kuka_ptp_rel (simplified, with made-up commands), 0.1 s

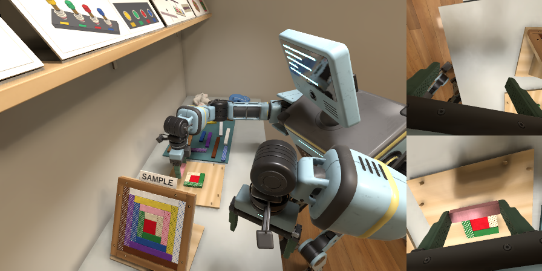R joints 125 33 -76 73 -95 103 72, 635 -240 76, 0 0 -100, -54 -84 0, 79. L joints 159 31 -106 77 -63 99 80, 580 210 226, 0 -1 -100, 60 -80 0, 110. Torso joints 260. Base. Camera 779 404 666, -30 -78 -55, -92 38 -3

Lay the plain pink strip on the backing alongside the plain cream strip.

R: PTP_REL {A1 -0.75, A2 0.06, A3 -0.19, A4 0.10, A5 -0.41, A6 -0.75, A7 -0.03}
R: GRIP(72.8)
